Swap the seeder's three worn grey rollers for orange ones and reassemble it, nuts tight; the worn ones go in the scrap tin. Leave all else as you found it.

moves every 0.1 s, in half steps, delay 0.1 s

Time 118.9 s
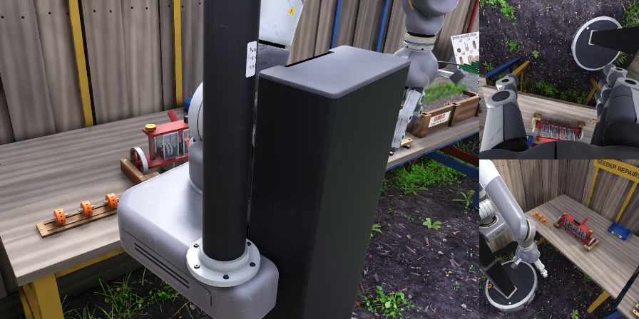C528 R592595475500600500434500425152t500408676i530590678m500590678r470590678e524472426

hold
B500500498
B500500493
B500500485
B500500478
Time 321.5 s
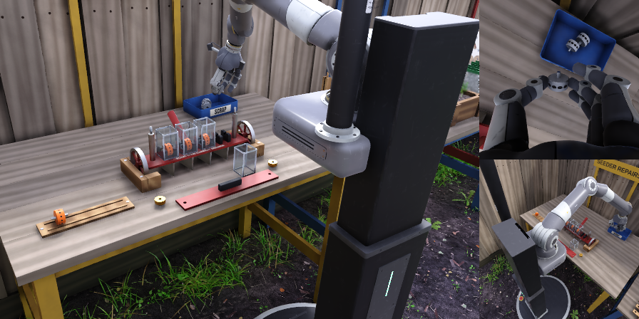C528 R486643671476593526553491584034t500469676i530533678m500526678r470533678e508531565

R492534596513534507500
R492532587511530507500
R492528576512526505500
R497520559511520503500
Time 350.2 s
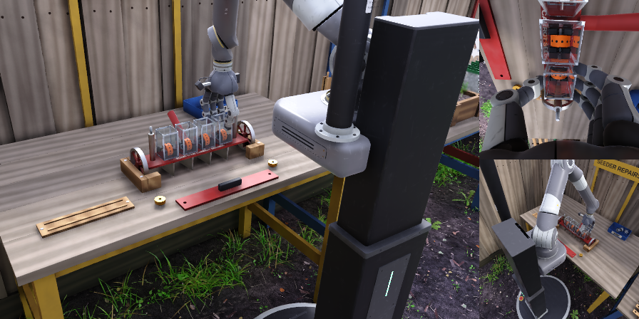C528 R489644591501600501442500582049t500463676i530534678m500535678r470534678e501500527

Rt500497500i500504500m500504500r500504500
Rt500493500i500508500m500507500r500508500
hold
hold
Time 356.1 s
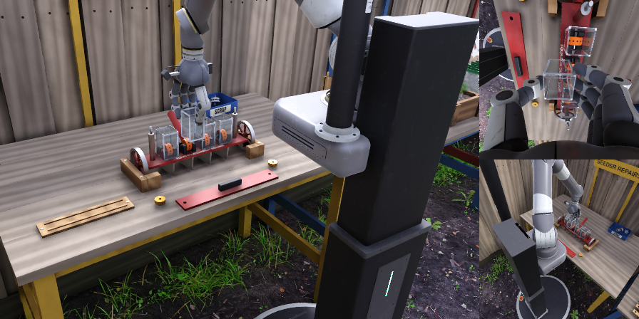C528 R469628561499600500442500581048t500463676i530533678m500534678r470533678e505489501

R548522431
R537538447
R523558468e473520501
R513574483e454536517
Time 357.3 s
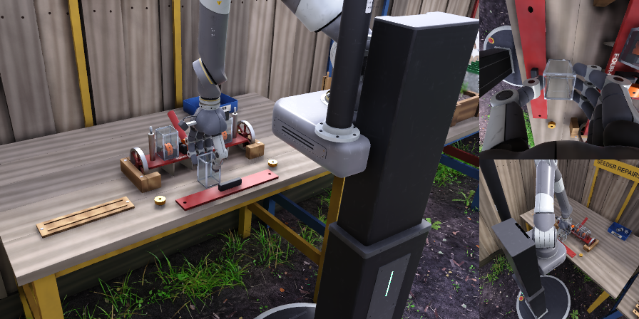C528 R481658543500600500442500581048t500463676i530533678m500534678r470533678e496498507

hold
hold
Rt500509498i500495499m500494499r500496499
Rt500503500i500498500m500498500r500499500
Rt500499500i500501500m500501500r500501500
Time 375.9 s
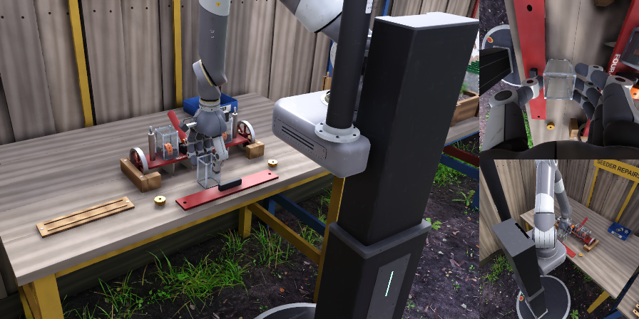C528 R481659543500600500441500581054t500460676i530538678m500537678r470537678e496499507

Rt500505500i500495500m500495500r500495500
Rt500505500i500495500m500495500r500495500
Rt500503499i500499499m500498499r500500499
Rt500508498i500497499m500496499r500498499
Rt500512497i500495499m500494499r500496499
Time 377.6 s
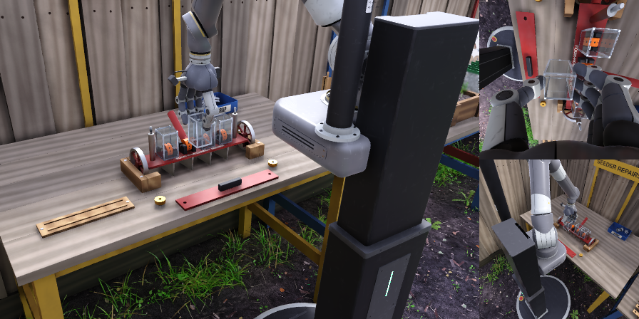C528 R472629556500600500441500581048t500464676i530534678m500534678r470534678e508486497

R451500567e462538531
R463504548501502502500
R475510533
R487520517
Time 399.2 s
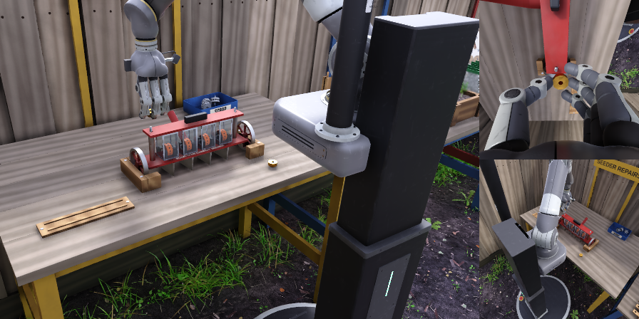C528 R437620552500600499555499417026t500477676i530518676m500526679r470516677e509490523

Rt500505499
hold
hold
R500514500m500491497r500501500
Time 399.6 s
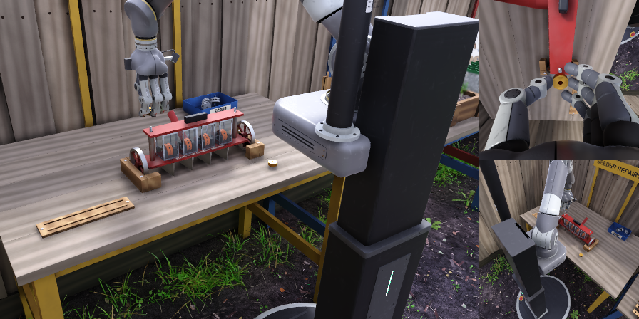C528 R436620553500600500557500418026t500476676i530518676m500526679r470516677e509491523

R500534500i500501501r500501501
R500540500t500505499
R497530499m500492498
R501518497t500504499i500501500
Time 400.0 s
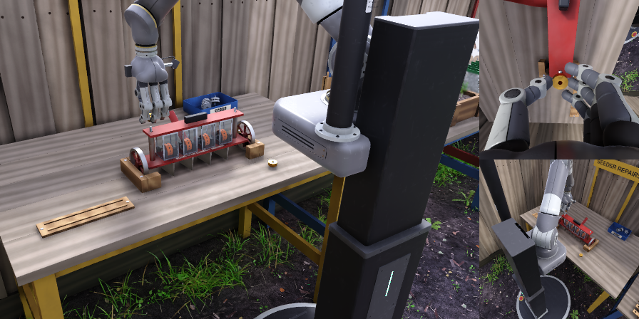C528 R436626553500600500557500418026t500476676i530519677m500525679r470517677e507493525

R502512499m500493498r500501500
R500508500t500503499i500501500m500494498
R500508500i500501500
R500508500r500501500
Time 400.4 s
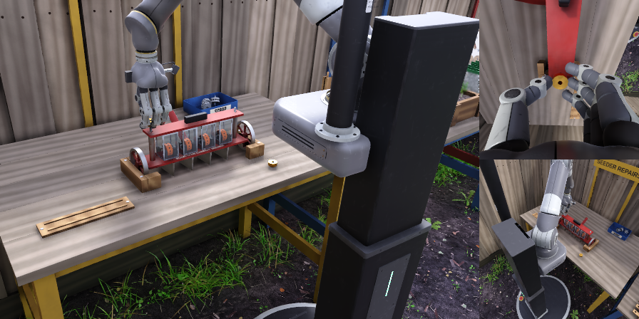C528 R436629553500600500557500418027t500476677i530520677m500526679r470518677e505495525

R500508500
R501512502t500504498m500492498
R501514502t500505498i500499500r500499500
R500510500
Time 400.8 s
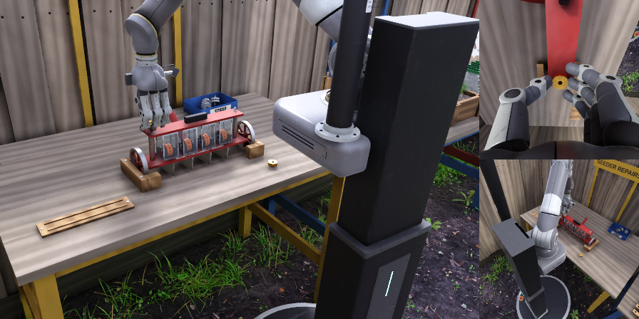C528 R436631553500600500557500418027t500476676i530520677m500526679r470519678e504496526

Rt500507498i500498500m500491498r500498500
Rm500490498
Rm500490497
Rt500504499m500492498
R500500500500518500500t500503499i500501500r500501500
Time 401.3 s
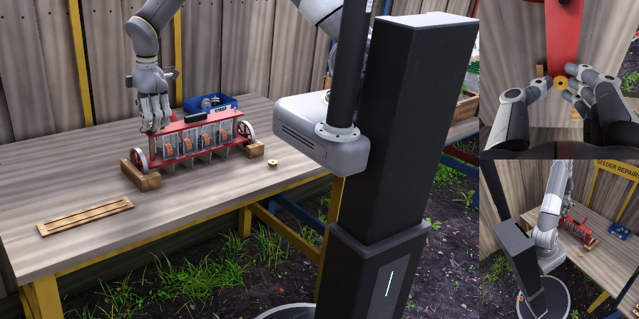C528 R436632553500600500557500418026t500477676i530518677m500526679r470517677e504496526

R500502500500544500500
R502502499500572500500t500502499i500502500m500493498
R504500500500592500500r500501500e486500462
R504500500500600500500t500503499m500492498
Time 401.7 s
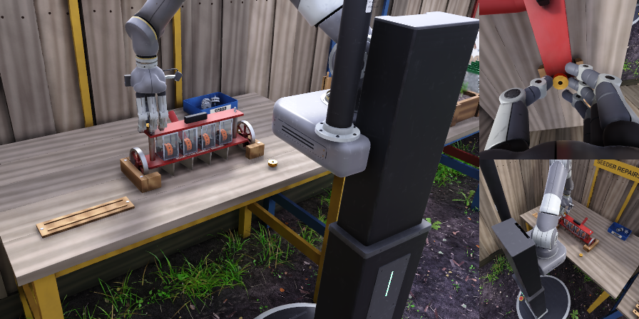C528 R436633553500600500529500404026t500476676i530519677m500525679r470518678e503496524

R502500499500602500500t500506499i500499500r500499500
R502500499500604500500t500508498i500498500m500491498
R502502499500604500500r500498499
R502502499500602500500t500506498m500492498e481510458
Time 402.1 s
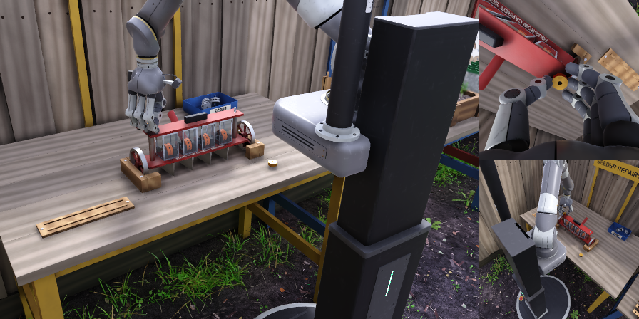C528 R437633553499600500453500412025t500476676i530519677m500525679r470518678e500497515

R501502497500602500500t500504499i500501500m500493498r500501500
R501502497500602500500t500503499
R501502497500602500500t500503499i500502500m500494498r500502501
R501502497500604500500t500503499e481518458
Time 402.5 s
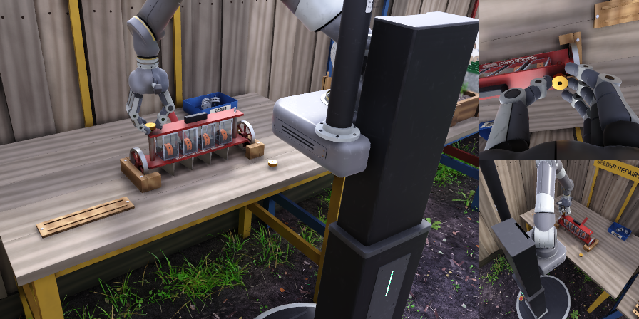C528 R437633553499600500404500470025t500476676i530519677m500525679r470517677e496499507

R499502498500604500500
R499502498500602500500t500504499m500493498e481522458
R500502500500602500500t500505499i500499500r500499500
R500500500500602500500t500506498m500492498e481526458
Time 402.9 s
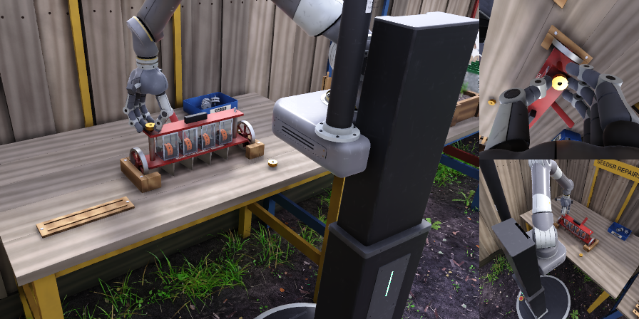C528 R437633552500600500412500547026t500476676i530520677m500525678r470518678e492503498

R500502500500602500500
R500502500500604500500t500505498m500493498
R500500500500604500500t500504499e483534457
R500502500500602500500r500501500
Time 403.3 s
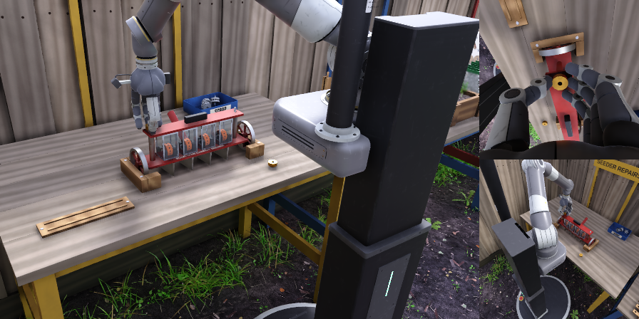C528 R436633552500600500471500596025t500476676i530519677m500525678r470517678e488508489

R500502500500602500500
R500500500500604500500e483540461
R500500500500604500500
R500502500501602502500
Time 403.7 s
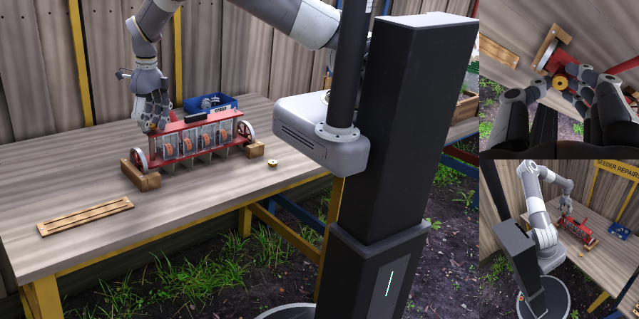C528 R436633552500600500547500588026t500476676i530519677m500525678r470518678e484517480

R500500500501602502500e486548467
R500500500500602500500
R500502500500604500500
R501500502498604501500
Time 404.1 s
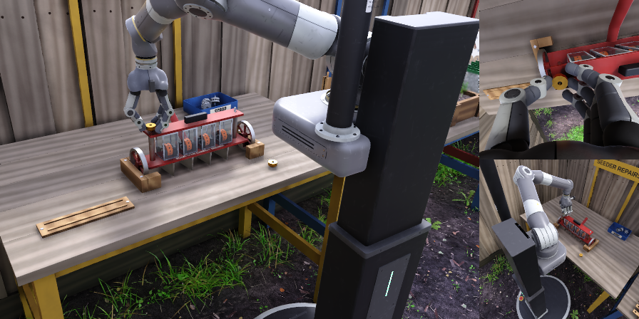C528 R436633553500600501596500529026t500476676i530519677m500525678r470518678e481527473

R501500502498602501500t500504499e489554476
R501502502500602500500
R500500500500604500500m500494499
R503500501500604500500i500501500
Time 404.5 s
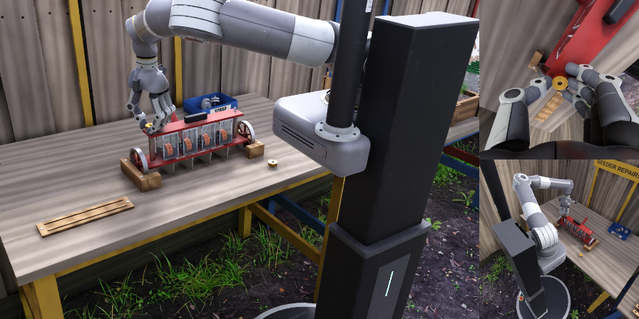C528 R436633553500600500588500453026t500476676i530519677m500525678r470518678e479538467

R503500501500602500500
R503500501500590500500t500504499
R501500502500572500500e496542493
R500500500500546500500t500503499
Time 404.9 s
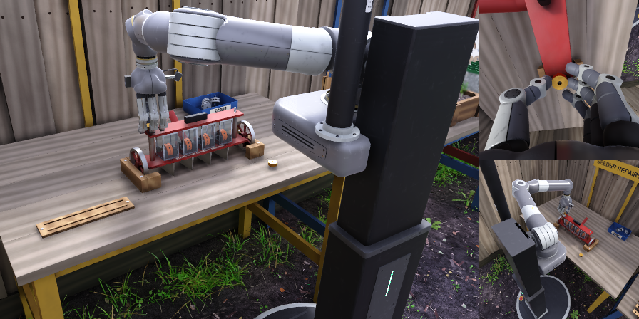C528 R436633553500600500532500405026t500476677i530520677m500524679r470518678e478548464

hold
Rm500495498r500501500
hold
R501502502500500500500
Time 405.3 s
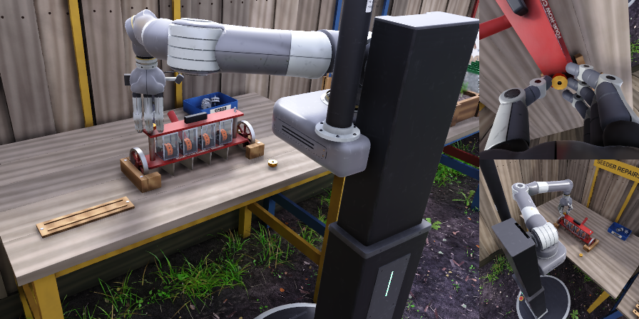C528 R436633553500600500512500401026t500475677i530520677m500524678r470519678e478552464

Rt500502500m500498500
R500500500t500499500m500500501
Rt500498500i500502500m500501500r500501500
Rt500496500i500504500m500503500r500503500
Rt500496500i500505500m500504500r500504500
Rt500493499i500508500m500507499r500510500
Rm500503499
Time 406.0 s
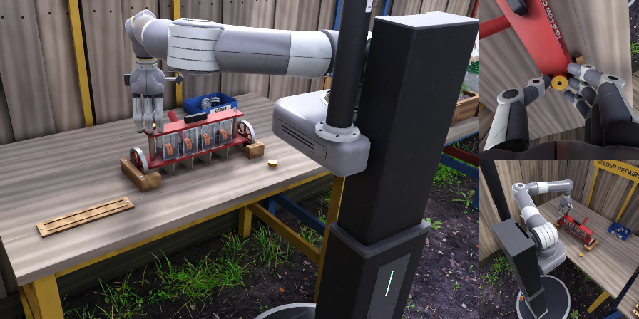C528 R436633553500600500512500401034t500471677i530524677m500529679r470522678e478552464

hold
Rt500499500i500502501
hold
R502500499500482500500
R502500499500454500500
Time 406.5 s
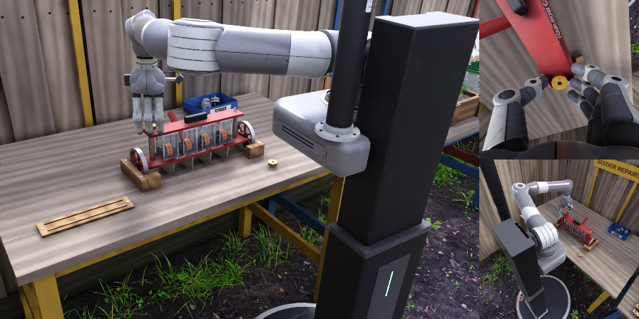C528 R436633553500600500512500401041t500467676i530530678m500531678r470530678e478552464

R502500499500426500500
R502500499500406500500
R502498499500396500500e507448512
R500498500500394500500
